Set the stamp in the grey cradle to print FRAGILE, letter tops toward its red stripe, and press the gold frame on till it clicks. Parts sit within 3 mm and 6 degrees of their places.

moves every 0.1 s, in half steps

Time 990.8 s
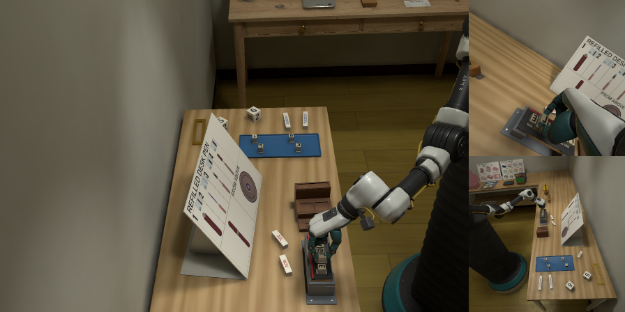C541 R538778474499599484400499502006t516534624i516564625m506545562r490543555l478542551e625735532

R503522500
R503514500
R503508500
hold
R503498500
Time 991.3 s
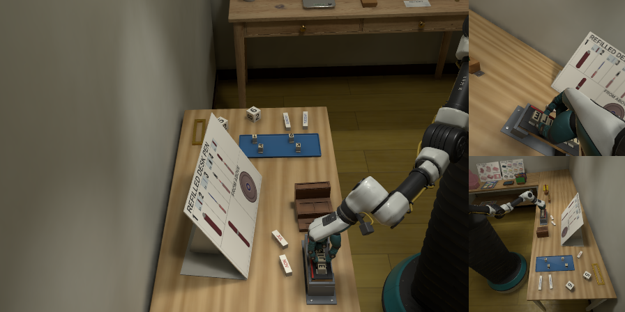C541 R538781474499599484400499502006t516534624i516564625m506545562r490543555l478542551e625735533

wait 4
R503498500
hold
R503500500
R500502500
R500504500
R503504500
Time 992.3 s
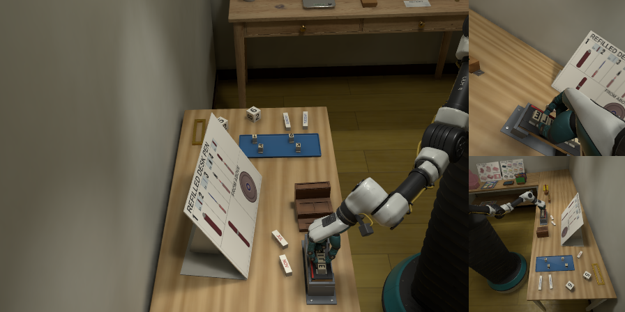C541 R538782474499599484400499502006t516534624i516564625m506545562r490543555l478542551e625735533

hold
hold
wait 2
Rt500507498i501493498
Rt500502499i500498499
Rt500499500i500501500
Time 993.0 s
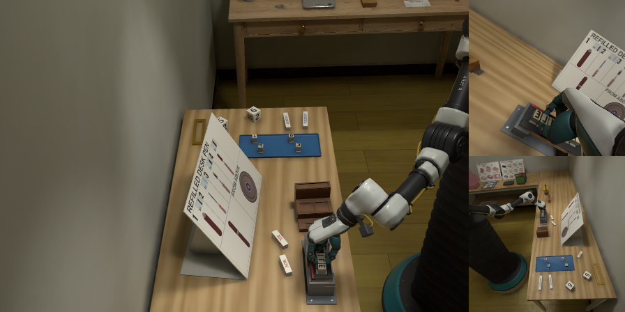C541 R538783474499599484400499502007t516533624i515564625m506545562r490543555l478542551e625735533

Rt500497500i500502500
R501494499
R503482500
R501466504t500497500m500499503r500499502l500499501
R494456520499502501500t500497500m500499506r500496504l501497503
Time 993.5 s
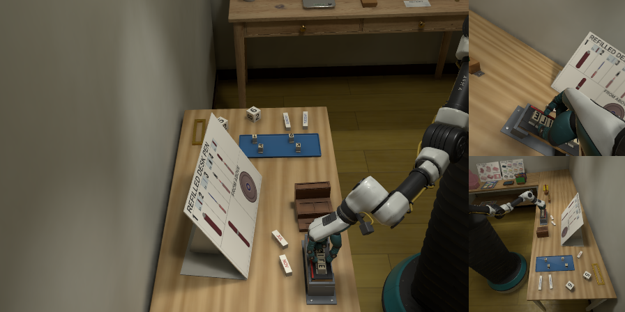C541 R538780474499599484400499502011t516530624i515566625m506545563r490543556l478541551e625735533

R482454542498504504500t500492500i500505500r500499505l501498505
R471460571498508504500t500482500i500516500m500498505r500499503
R463466592498510504500m500498504r500501504l500500502
R457474606498510504500m500500505r500500504l500500502
R454482609498510504500
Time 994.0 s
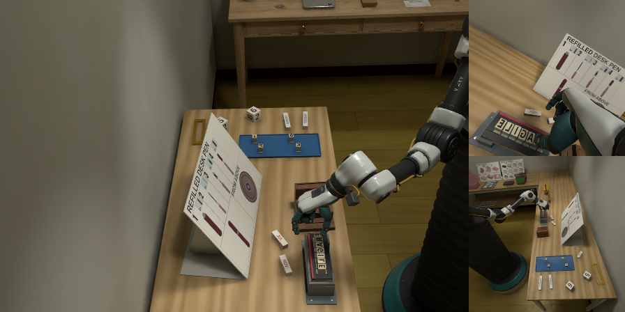C541 R530771492494598482400496509035t515512624i515582625m506543572r490541563l478539556e623741542

R457488609500508503500r500500502l500500502
R460492609501508504500m500500501r500500502
R463498612500508506500r500499501l501500502
R463500612500508506500r500499501
R464502614500508506500
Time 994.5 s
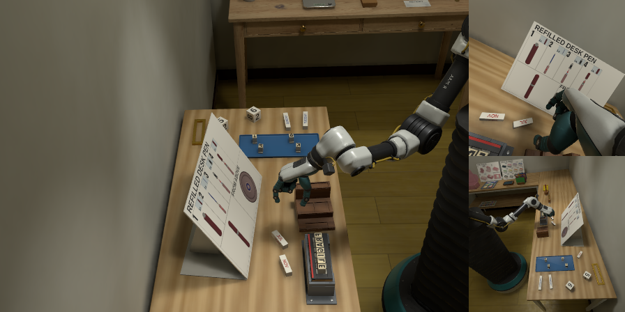C541 R519771520489598482402492516037t516510624i515582625m506543574r490540566l479539559e617748561

R467504614501508504500
R471506615501506504500
R473504614501506504500
R478506617501508504500
R482506615500508503500
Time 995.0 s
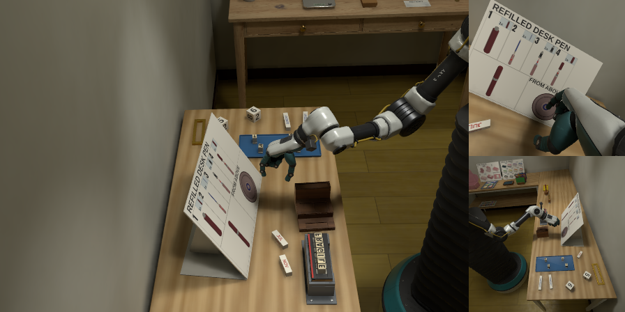C541 R510773549485597484403489522037t516510624i515582625m506543574r490540566l479539559e613750585

R491506619500506503500
R498506617501506504500
R507508612503506503500
R511508608504506502500
R513504592
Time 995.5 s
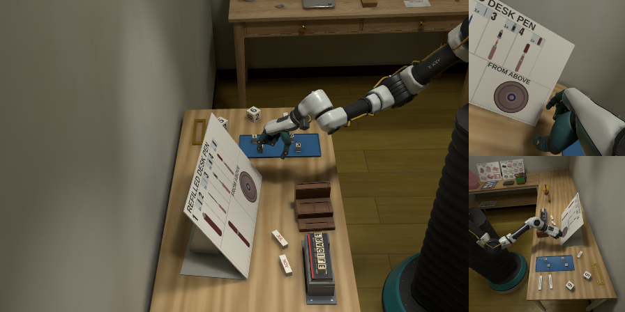C541 R509776579482597486405486527037t516510624i515582625m506543574r490540566l479539559e614744615

R512504577503502500500
R511502558503502500500
R509502544
R506498524501502499500
hold
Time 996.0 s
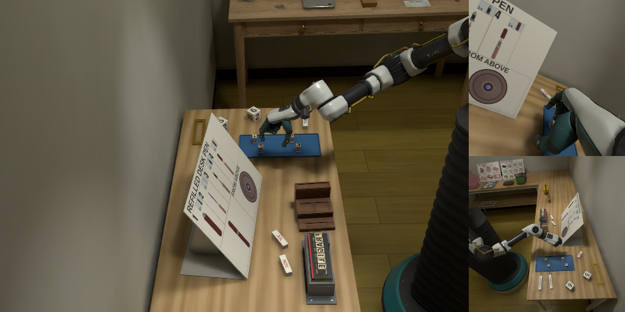C541 R512777593482598488405486528037t516510624i515582625m506543574r490540566l479539559e616736631

hold
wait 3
R500498500
hold
hold
hold
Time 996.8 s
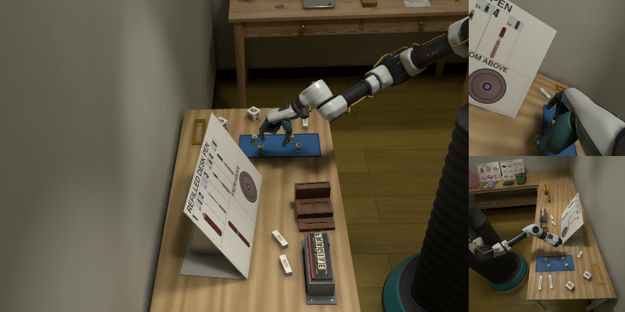C541 R511777593482598488405486529037t516510624i515582625m506543574r490540566l479539559e616736630

B500499501
B500494503
B499488506
B498481510
B498475514
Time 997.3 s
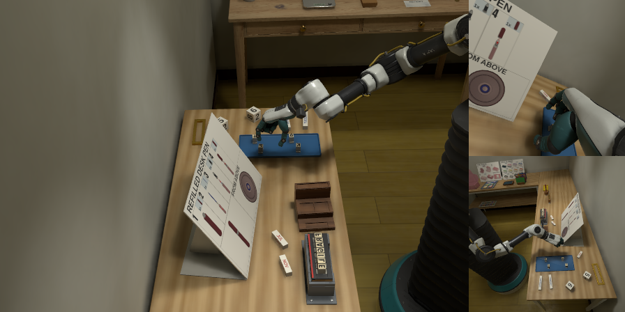C541 R508777594482598488405486527037t516510624i515582625m506543574r490540566l479539559e612736633

B498469517
B497464519
B497460522
B497456524
B497454525
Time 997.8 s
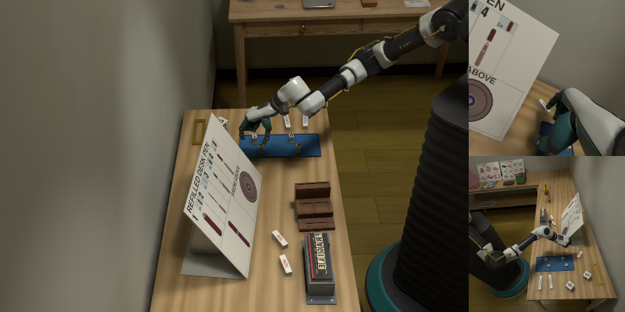C541 R493777597483598486403486519037t516510624i515582625m506543574r490540566l479539559e595736642

B496452525
B496452526
R503496497 B496452526
B497453525
B497456524
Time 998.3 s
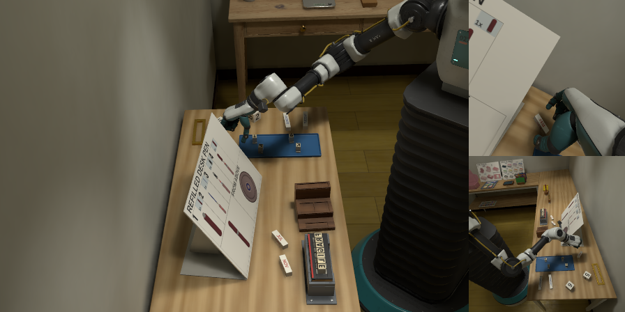C541 R476777599485598485402486511037t516510624i515582625m506543574r490540566l479539559e574736654

B497459522
B497463520
B497468517
B498473515
B498479511
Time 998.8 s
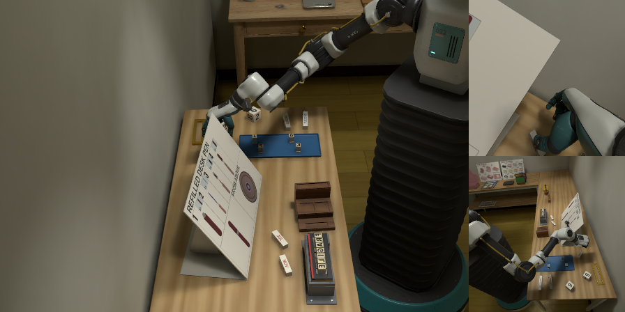C541 R463777599486598484401486504037t516510624i515582625m506543574r490540566l479539559e556736660

B499486508
B499493504
hold
hold
hold
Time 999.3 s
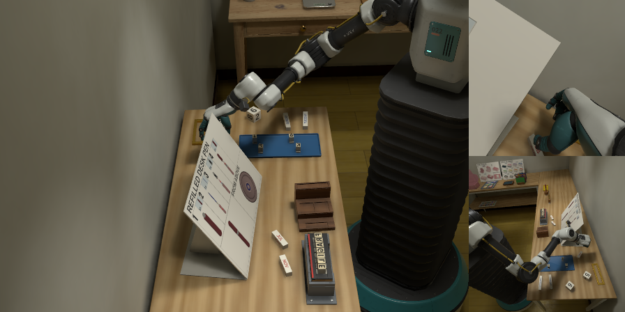C541 R462777599486598484401486503037t516510624i515582625m506543574r490540566l479539559e553736662

hold
hold
hold
hold
hold
